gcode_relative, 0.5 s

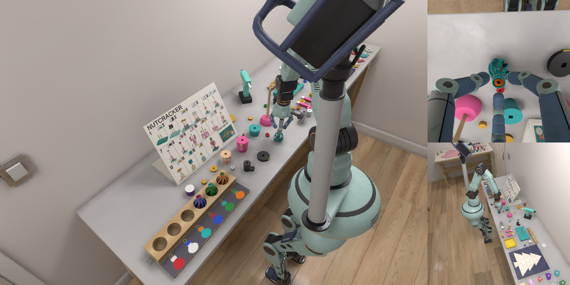R 251 -182 85, -1 0 -100, 53 85 0, 31, tips 0 -24 146, 20 12 147, -20 11 146. Base. Camera -166 748 970, 49 -53 -70, -77 -63 -6

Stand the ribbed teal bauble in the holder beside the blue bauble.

G91 G1 X0.1 Y0.1 Z-12.2 A0.0 B0.0 C0.0 S29.1
M100 (thumb) 0.0 2.7 0.0
M100 (index) -2.4 -1.1 -0.1
M100 (middle) 2.3 -1.6 -0.1
